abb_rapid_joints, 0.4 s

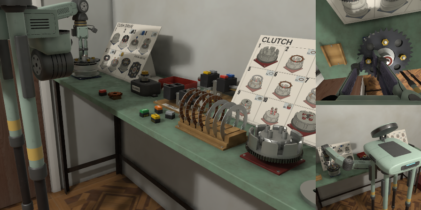R joints -98 107 83 77 74 100 27, 537 487 108, 0 0 -100, -15 -99 0, 21. Torso joints 592. Base. Camera -90 -1032 356, 57 76 -31, 81 -59 1
MoveAbsJ [-98.0,107.4,83.4,77.3,74.3,100.0,26.8], vmax, fine, tool0;
g_MoveTo 21.5;
Set_torso [591.6];
Set_base [0.0,0.0,0.0];

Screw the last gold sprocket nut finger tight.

MoveAbsJ [-99.2,111.3,80.1,75.9,71.1,104.2,27.5], vmax, fine, tool0;
g_MoveTo 61.6;
